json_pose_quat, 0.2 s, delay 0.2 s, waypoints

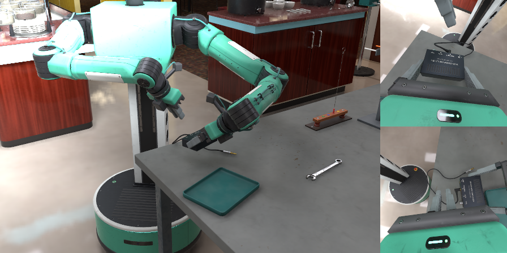R 500 234 947, -43 37 -82, 58 81 6, 12. L 559 318 891, -48 -59 -65, -78 62 1, 100. Camera 1692 391 1468, -90 -9 -43, -10 100 -1
{"right": {"position": [0.500, 0.234, 0.947], "rotation": [0.274, -0.285, -0.911, -0.117], "gripper": 0.012}, "left": {"position": [0.559, 0.318, 0.891], "rotation": [0.377, 0.397, -0.818, 0.177], "gripper": 0.100}}

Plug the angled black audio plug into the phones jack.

{"right": {"position": [0.481, 0.190, 0.967], "rotation": [0.278, -0.282, -0.911, -0.117]}, "left": {"position": [0.578, 0.326, 0.889], "rotation": [0.372, 0.427, -0.801, 0.195], "gripper": 0.075}}
